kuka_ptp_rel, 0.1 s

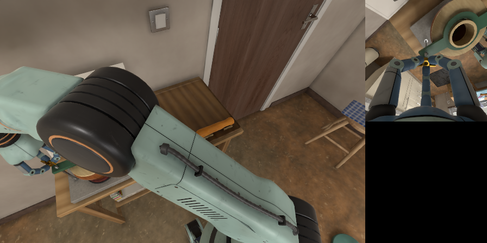R joints -52 43 63 -6 70 -159, 385 490 203, 0 0 -100, -85 -53 0, 13, tips 0 -14 146, 12 7 145, -14 8 146. Torso joints 285. Base. Camera 39 183 706, 54 -22 -82, -38 -93 0

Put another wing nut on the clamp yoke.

PTP_REL {A1 0.08, A2 0.28, A3 0.34, A4 -0.02, A5 -0.63, A6 -0.02}
GRIP(0.0)
